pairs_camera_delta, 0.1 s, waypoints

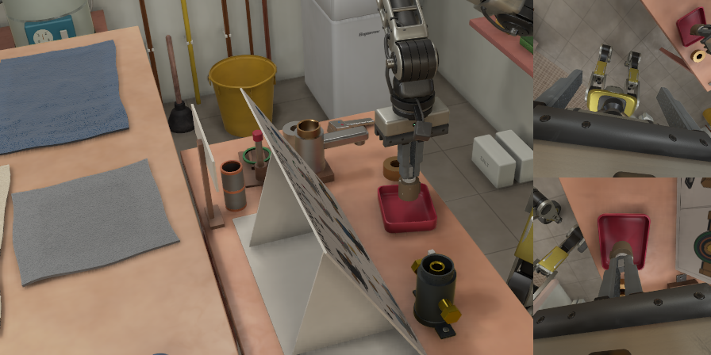R 244 -14 1274, 8 80 59, -96 21 -16, 8. L 482 -194 1035, 8 80 59, -72 -37 59, 110. Base. Camera 855, -8 -80 -59

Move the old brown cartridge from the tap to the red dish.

R: position x=+0 y=+1 z=+0 rotation rx=-0.1 ry=-0.1 rz=+0.0 grip=-8 | L: position x=+0 y=+0 z=+0 | base forward=+0 left=+0 turn_left=+0.0
